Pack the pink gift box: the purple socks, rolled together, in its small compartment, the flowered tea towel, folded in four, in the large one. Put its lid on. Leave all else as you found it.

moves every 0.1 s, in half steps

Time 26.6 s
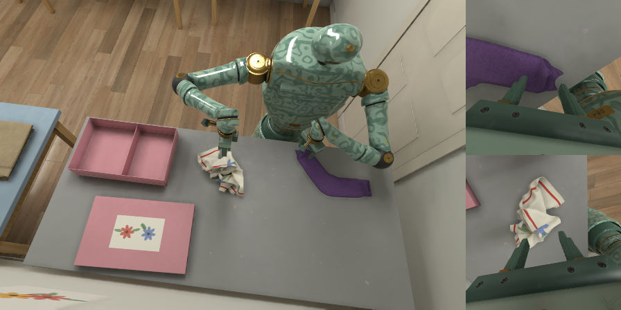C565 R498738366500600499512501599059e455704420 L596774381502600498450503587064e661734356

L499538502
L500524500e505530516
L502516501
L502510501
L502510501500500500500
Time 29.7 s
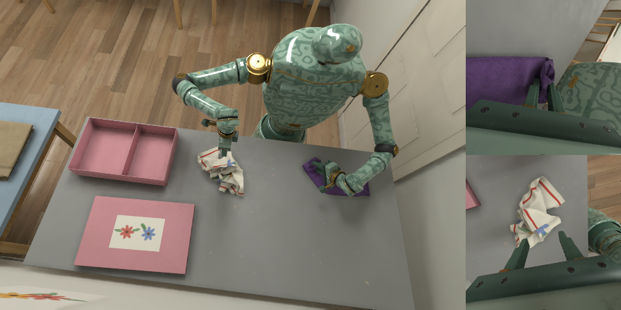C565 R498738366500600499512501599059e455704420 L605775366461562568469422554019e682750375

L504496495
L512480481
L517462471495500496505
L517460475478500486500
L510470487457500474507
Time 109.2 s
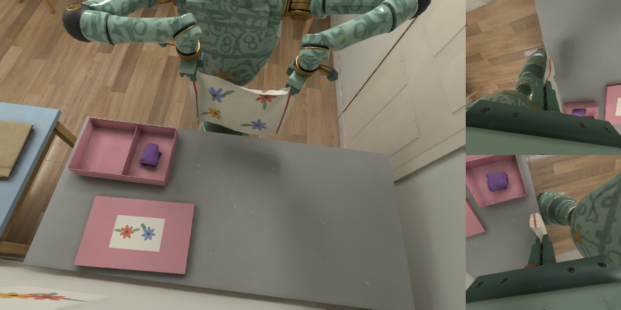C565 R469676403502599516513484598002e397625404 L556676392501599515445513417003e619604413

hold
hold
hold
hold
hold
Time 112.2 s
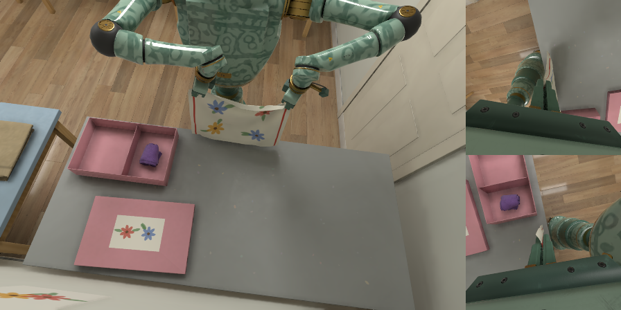C565 R467697403468594514512489599002e415629394 L557696391501599510445509417003e622619409

hold
R500500500499500502500 L500500500
L497500500
R499500502500500500500 L496500499
hold
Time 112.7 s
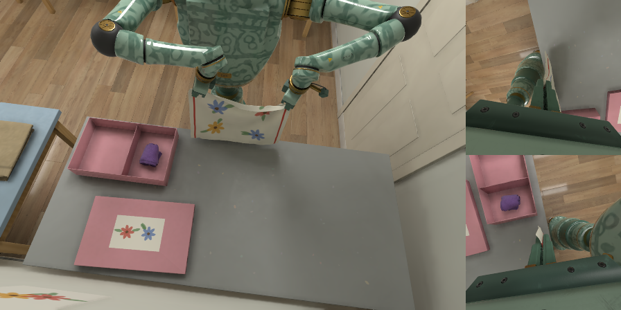C565 R467697403467593514513489599002e416629394 L557697391500599510445509417003e621619408

hold
hold
hold
hold
hold
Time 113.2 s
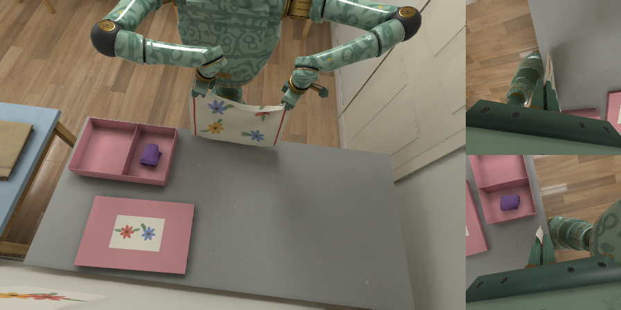C565 R468697403467593514513489599002e415629394 L557697391500599510445509417003e621619408

hold
hold
hold
hold
hold
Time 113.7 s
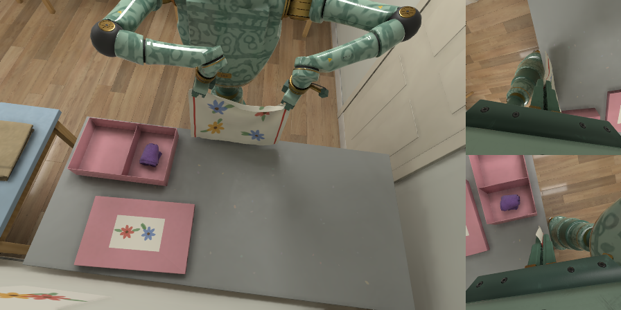C565 R468697403467593514513489599002e415629394 L557697391500599510445509417003e621619408

hold
hold
hold
hold
hold
hold
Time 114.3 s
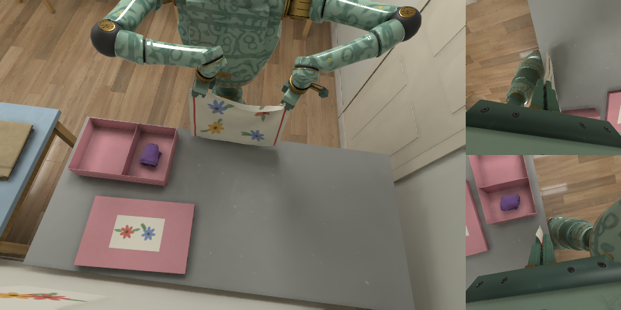C565 R468697403467593514513489599002e415629394 L557697391500599510445509417003e621619408

hold
hold
hold
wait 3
R498526493497500500500 L500526493496500499500
R495552481492500501500e496546499 L502554481492500501500e498532489
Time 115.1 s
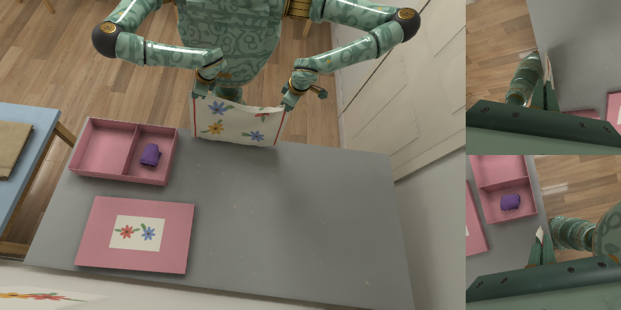C565 R467701402467593513513491599002e415630394 L557700390501600509445508417003e621619408

R494556462489500502500e496552502 L498558463489500502500e495542486
R493544447487500500500e495540504 L494544445487500500500e486532479
R491530436486500502500e496526502 L491530433486500502500
R489522429484500501500e498524503 L490520427485498503500
R491512423482500501500e499516502 L491512423482500504500
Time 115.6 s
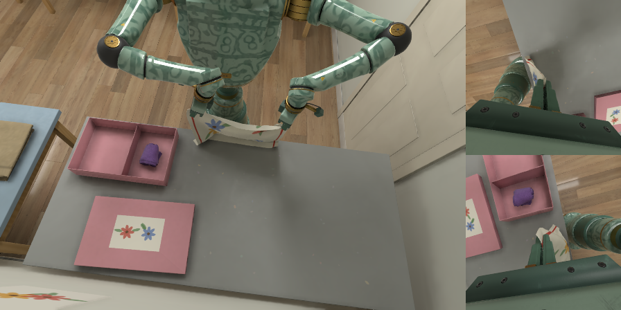C565 R465711386466594503513502599002e415640394 L555710374499600498446498416003e618626402

R491508423479498501500e499516502 L489508422480500503500
R493508424479498501500 L490508424479500501500
R491508426479500501500 L490508424479500501500
R492514428480500503500 L490516427479500504500
R494522432480500503500 L492524431479500504500
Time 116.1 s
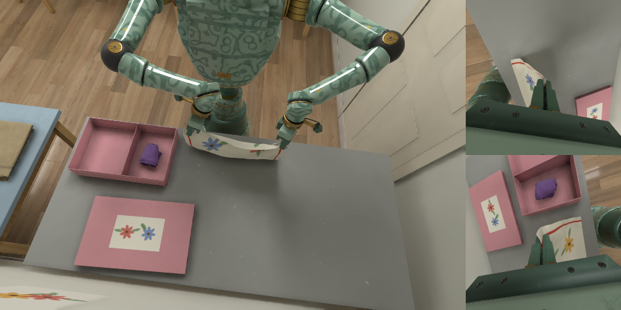C565 R462714367463592487513519597002e416645395 L552714355497598481446482418003e613629397

R494534435480500503500 L494534435480500503500
R493540437479498501500 L493540437480500503500
R493544440480498500500 L492544438480500503500
R494544442482498501500 L492546441482500501500
R495546444484500501500 L494546442483500502500
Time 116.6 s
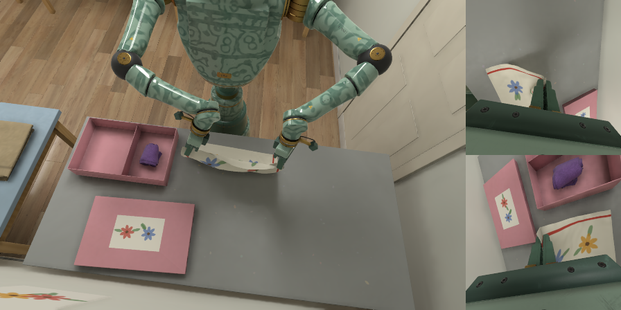C565 R460726351461588473512534593002e419655396 L550725339496594466446469422003e608637392

R496548446487500500500 L494546445486500502500e472528481
R496548446487500500500 L494548448488500503500
R495546451487498500500 L494548452489500502500
R497530470 L496530469492500501500
hold
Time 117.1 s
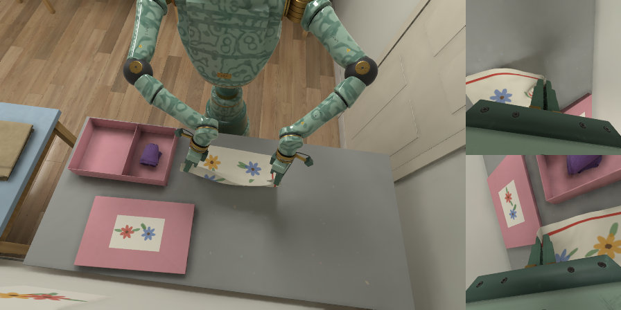C565 R459736340461585466511541590002e425663397 L549736328494591459446462425003e600645387

L500498500
R502498501498500499500
hold
hold
hold
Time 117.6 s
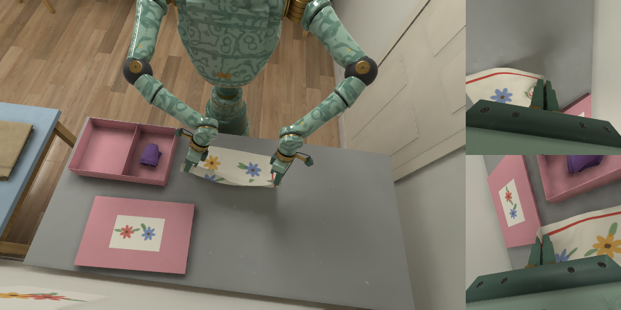C565 R459736340461585465511542590002e425663397 L549736328494591458446462425003e600645388

hold
R499498502
R496498502 L500498503
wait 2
R500500500 L500498500
hold
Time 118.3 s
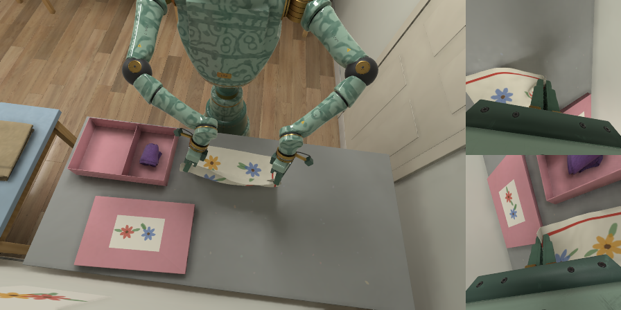C565 R459736340461585465511542590002e424663397 L549736328494591458446462425003e601645388

hold
hold
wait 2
R494540505497504500500 L501540498497502500500
R487578510494506501500 L504578495497504500500
R487582517494506501500 L504584495496506499500
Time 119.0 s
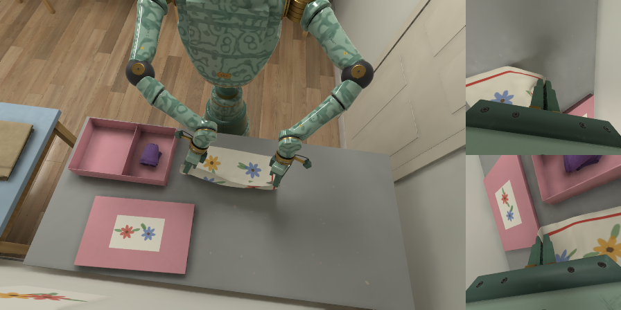C565 R457744341460585465513543589002e426667398 L549743328493590457445461426003e599650387

R489558524496504499500 L503558500494506501500
R497534543500504500500 L506532525499504502500e504516508
R503514562503502500500 L514514551503502500500e523502515
R511506578506500499500 L517506576506500499500e544508531
R512508587508500499500 L518508589507500498500e551516542
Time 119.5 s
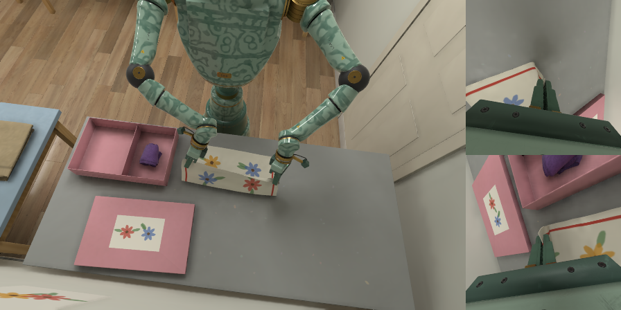C565 R457753354460585466515543589002e423672402 L552752337492591458443462427003e602655391

R512518583510500500500 L517518583508500499500e537514534
R511534574511502498500 L513534575510500500500
R512550567511502498500 L510550566511500498500e512532524
R512558560511500498500 L509560560510500497500e504538521
R510556550508500499500 L511558551510500497500e498536516
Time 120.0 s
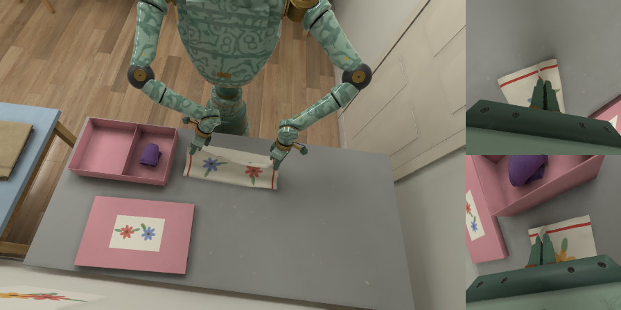C565 R460762372460588474516534593002e422679406 L555762356494594466443468424003e608662398

R506550542508500499500 L507550543508500499500e494530511
R506544535508500499500 L506544535508500499500e491522506
R507542530507500498500 L505542529508500499500
R505538524507500498500 L503538522507500498500
R503534520507500498500 L503534520506500499500
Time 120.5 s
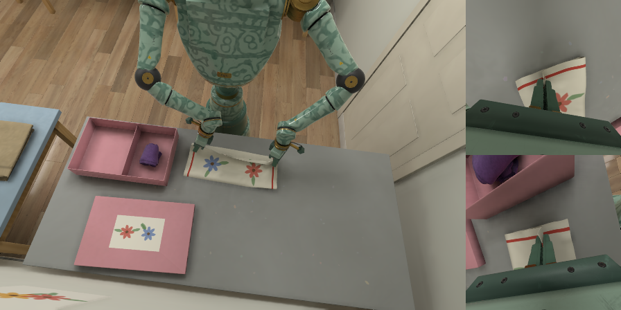C565 R462775381461590480517528595002e426685410 L557774365495596473442475422003e605668400

R502520511 L502520511
L502506504503500500500
R500500500 L500498500
hold
hold
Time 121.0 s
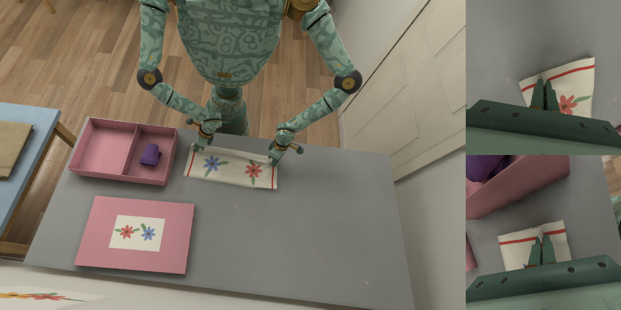C565 R462777383462591482517526595002e427686411 L557776366495597475442477422003e604670400

hold
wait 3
R501500506501500498511 L502500504500500500509
R501500508501500498520 L503500510500500500519
R502498517503500500500 L502500517
R502496524504500501505 L505498524503500500504
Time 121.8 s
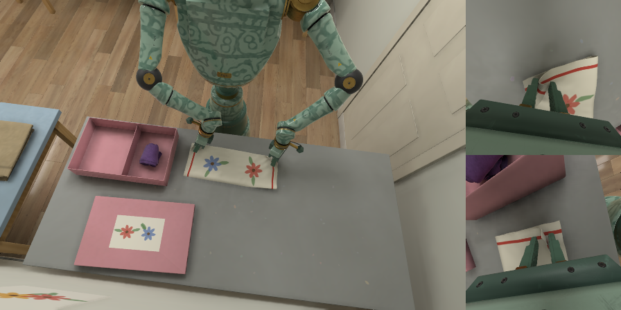C565 R463777385463591483517525596027e426686412 L558776368495597475442477422026e605670401

R502494534507500500500 L509494532507500498500
R501486541508500499510 L512486540510500497511
R498464542511500498500 L514462538511500498500e526466502
R497440533514498498505 L511438531514502498505
R499426517515482497500e463458476 L504424521512514497500
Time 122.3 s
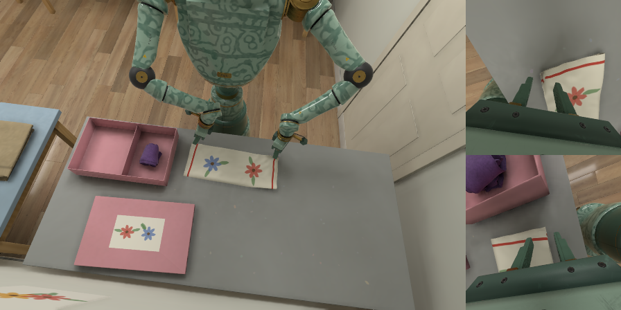C565 R463768394464593491515515598042e420684411 L561767377497599484441485421042e611663402

R506422502516462495503 L496422512511528496503
R513422490515446494500 L485422506508538496500
R521422479515440494503 L474422505506542495503
R531422466516436492500 L462422506504546495500
R540422458516436492503 L453420509504546495503
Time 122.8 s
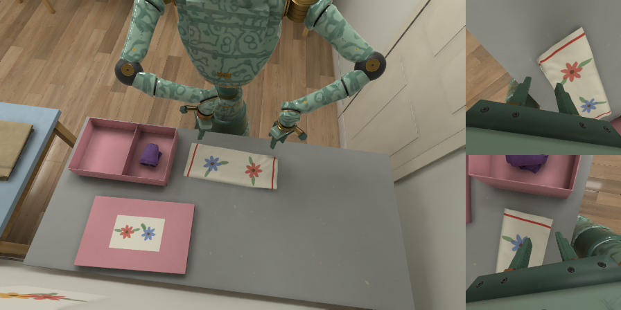C565 R468748389477597489466503594051e414672405 L555747379496599490416491446051e615652401

R548422446514436491500 L442420511506546495500e475456463
R557422438514436491503 L430420509506546495503
R563422425515436494500 L419420511505546496500
R570420415513436493503 L410418512505546496503
R578418404514436491500 L400418512505546496500
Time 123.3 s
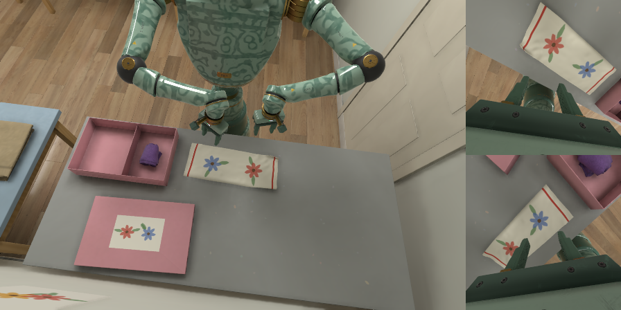C565 R485727369490599492420497560057e421660397 L535726382497600496401496484057e604641390

R582420396514436491503 L393420514506546495500
R576430400512444491500 L399428514504540495500
R569440407509452492500 L409438511502532497500
R564448416508460493500 L420448509504528498500
R541466446502474497500 L447466507503518500503
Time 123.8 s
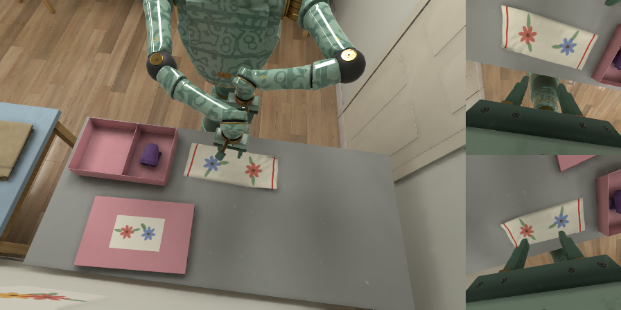C565 R503711345500600501402500519060e447652393 L512709384500600500401500516057e581630378

R516486479 L478486503502508501500
R501498496497498500500
hold
hold
L502498501
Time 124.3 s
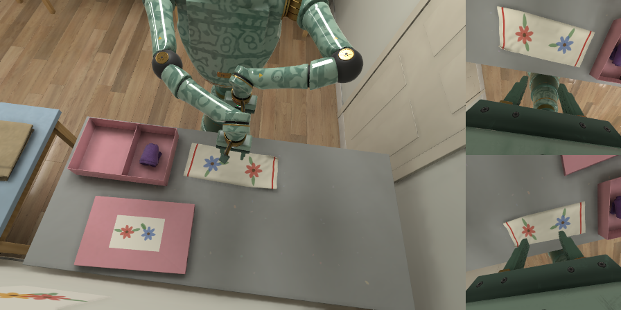C565 R504710344500600500401500517060e451651393 L510709384500600501401500517060e579629378

R499500502
hold
hold
hold
R500504500 L500506500
R500514500e502524501 L500514500e496504499
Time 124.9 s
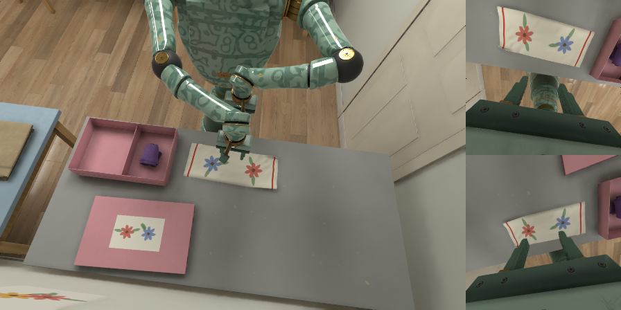C565 R504711344500600500401500517060e451651393 L510709384500600501401499517060e579629378

R500524500e500542500 L500524500e495512496
R499536502e497552498 L500534500e494522495
R498542499e497554498 L500542500e495532494
R500552500e498560499 L499552502e493540492
R502554501e500560497 L499554502e493544492
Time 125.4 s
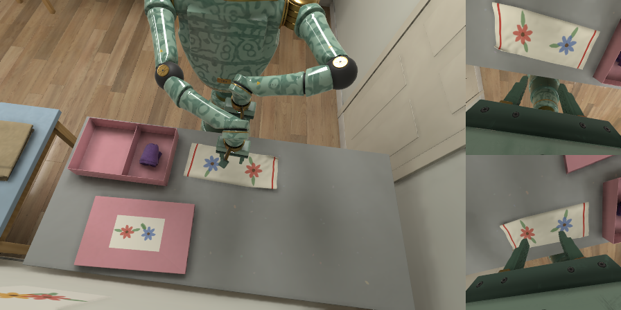C565 R503721344500600500401500517060e451664393 L510719384500600501401500517060e577636376

R502548501e496554495 L499548502e496540492
R500546500e495552494 L502544501e496540492
R497546500e495554494 L502544501e496540492
R499542502e495550494 L500542500e496538492
R500538500e495546494 L499538502e496536492
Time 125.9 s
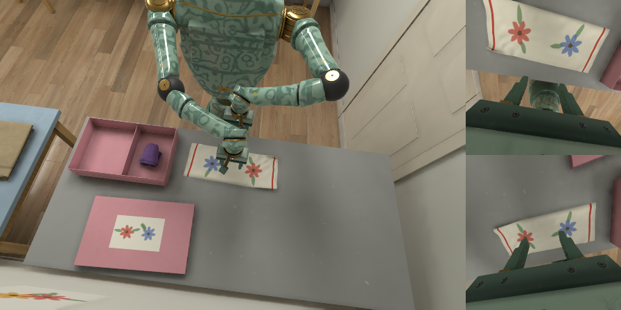C565 R503733344500600500401500517060e450678391 L511732384500600501401500517060e576647374

R500540500e495546494 L499540502e496538492
R500538500e493546492 L500538500e496536492
R500540503e494546491 L500538500e497536490
R500538503e494546491 L500538503e497536490
R500540500e494546491 L500542503e496536489
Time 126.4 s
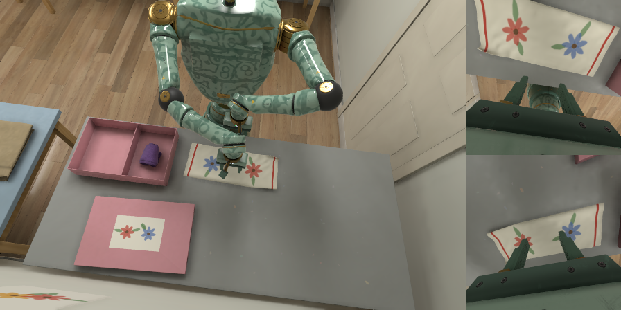C565 R504744344499600500401499517060e448690389 L510742384500600501401499517060e575656372

R500542500e493548490 L500544500e494538488
R500544500e493550490 L500542500e494538488
R499544502e493550490 L500542500e494538488
R499540502e491546488 L499540502e494536488
R499538502e491546488 L499538502e494536488
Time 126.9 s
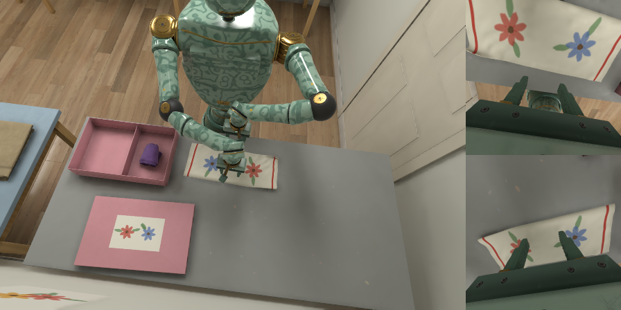C565 R503755344500600500401499517060e446703387 L510753384500600501401499517060e574666369

R500538500e493544487 L499538502e494534488
R502540501e493544487 L500540500e493534487
R502536501e491542486 L502538501e493530487
R499528502e488538483 L500530503e494524488
R499516502e490524487 L499518502e493512492
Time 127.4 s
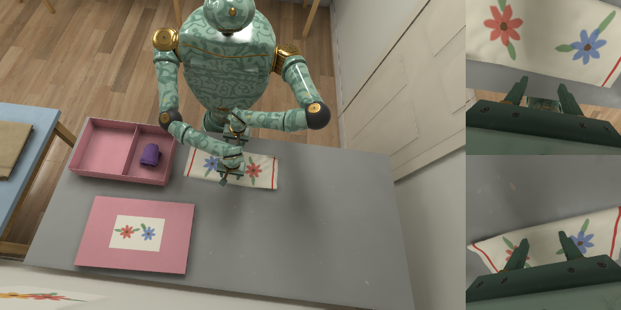C565 R504765344500600500401500517060e444714383 L511763384500600501401500517060e572674366

Re495508494 Le494500498
hold
hold
hold
hold
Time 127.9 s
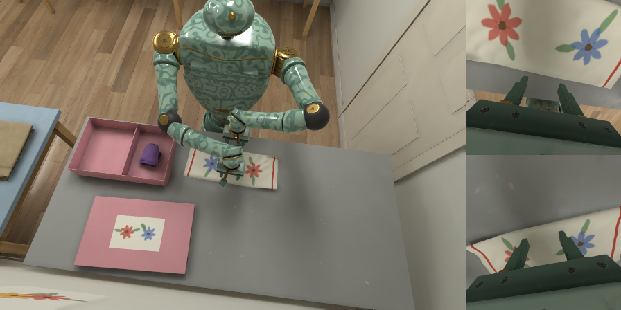C565 R504765344500600500401500517060e443715382 L510764384500600501401500517060e572674365

R502536497 L508536499486500502500
R505568494 L514566498473500502500
R504572495498500499500 L511568498475500503500
R502554497 L504550498480500503500
R500536500 L502534501489500502500
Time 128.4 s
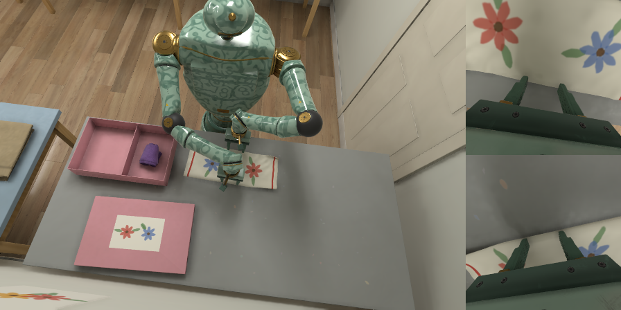C565 R504778343500600500401500517060e446722385 L512776383498599485401500517060e568683363

R502522501 L502522501
R500512500500500500500 L502512501
hold
L500502500
hold
R500508500
R500506500 L500504500
L500506500
hold
L500508500
hold
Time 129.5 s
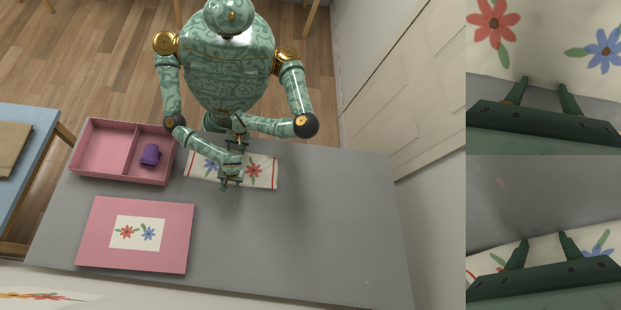C565 R504780343500600500401500517060e446723385 L513779384497598483401500517060e567686363

hold
R500504500500502500493 L500506500500500500493
R500504500500502500490 L500504500500500500490
R500504500500500500490 L500504500500500500490
R499504502500500500490 L500504500500500500490
